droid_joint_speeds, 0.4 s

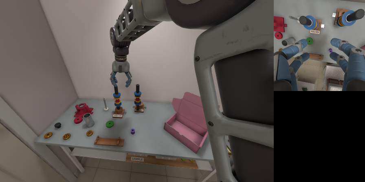R joints -33 24 83 0 62 115, 822 340 1100, 16 10 -98, 15 -99 -8, 51, tips 18 -33 146, 18 33 147, -18 33 146, -18 -33 147. Torso joints 366. Base. Camera 317 198 1360, 85 8 -52, 9 -100 0

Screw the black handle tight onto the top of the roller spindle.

done
